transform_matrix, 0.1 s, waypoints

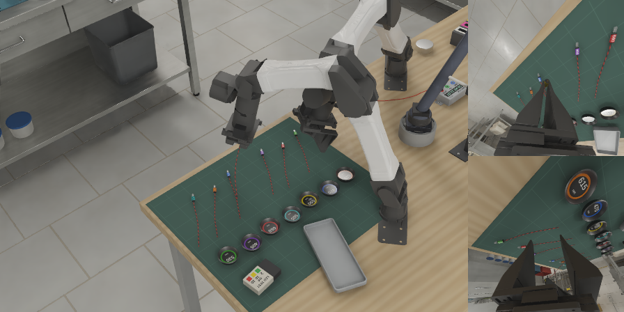R 258 139 68, 31 20 -93, -38 92 7, 50. L 468 182 93, 21 6 -98, -98 7 -21, 7. Camera 174 1336 1187, 19 -69 -69, -98 -20 -7
right matrix: -0.872 -0.378 0.312 0.258 -0.327 0.923 0.203 0.139 -0.365 0.074 -0.928 0.068; gripper: 0.050
left matrix: -0.059 -0.975 0.212 0.468 -0.995 0.074 0.064 0.182 -0.078 -0.207 -0.975 0.093; gripper: 0.007

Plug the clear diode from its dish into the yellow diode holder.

right matrix: -0.841 -0.426 0.334 0.258 -0.367 0.902 0.229 0.153 -0.399 0.070 -0.914 0.063; gripper: 0.044
left matrix: -0.073 -0.967 0.245 0.469 -0.996 0.081 0.023 0.181 -0.043 -0.243 -0.969 0.102; gripper: 0.004
